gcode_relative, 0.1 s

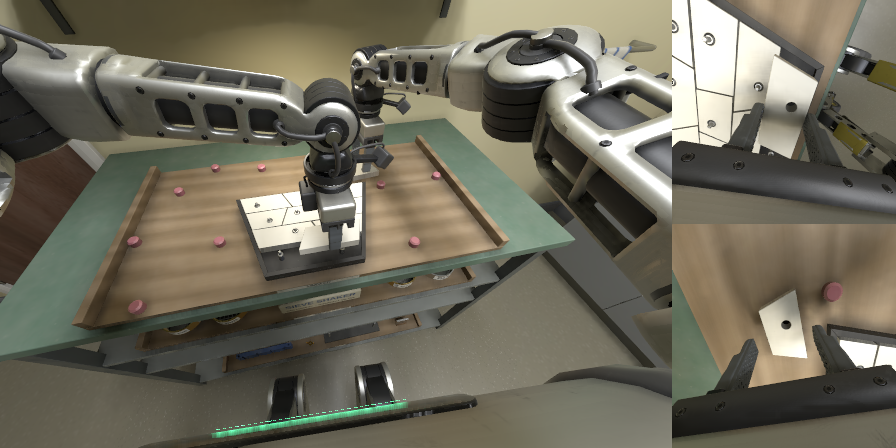R 611 -137 862, 0 0 -100, -98 -19 0, 66. L 363 -32 888, 1 0 -100, -100 -9 -1, 48. Base. Head -7 51. Camera 116 -9 1214, 62 -8 -78, -12 -99 0

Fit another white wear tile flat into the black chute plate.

T2 G91 G1 X-0.3 Y-1.1 Z-0.3 A0.0 B0.0 C0.0 S38.4
